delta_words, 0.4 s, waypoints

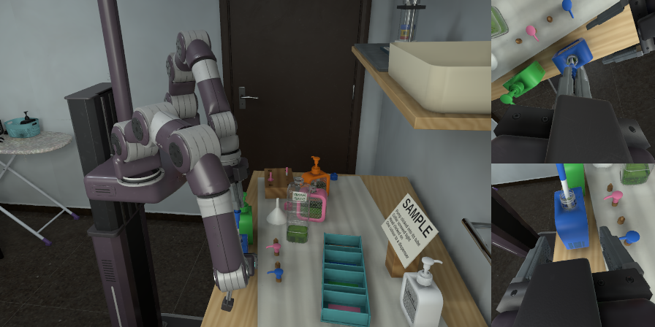R -42 632 821, 1 49 87, 100 0 -2, 80. L -39 509 900, 13 98 -11, -67 1 -74, 7. Base. Camera 742, -1 40 92, 100 3 0

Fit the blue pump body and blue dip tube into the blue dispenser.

R right 0 tipaway 0 L right 1 down 60 tipaway 0 close 7 B500500500
